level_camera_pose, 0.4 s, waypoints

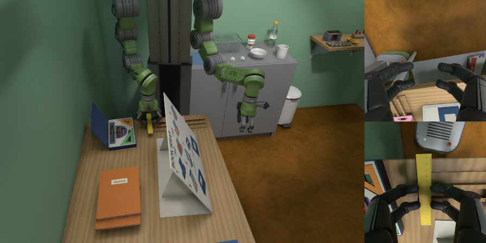R -151 821 1005, -2 100 0, 99 2 16, 18, tips 19 -17 130, 18 17 130, -18 17 130, -18 -17 131. L 304 761 916, -1 100 0, -4 0 -100, 42, tips 18 29 131, 18 -29 131, -18 -29 131, -18 29 130. Base. Camera 1703, 1 63 78, 100 -2 0
R462705501498600500599502516018t500500500i500500500m500500500r500500500 L576690479499600500496500400042t500500500i500500500m500500500r500500500 B500500500

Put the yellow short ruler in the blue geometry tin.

R445702494480598495596520518003t500508496i500487494m500487493r500514493 L576690479499600500496500400043r500500501
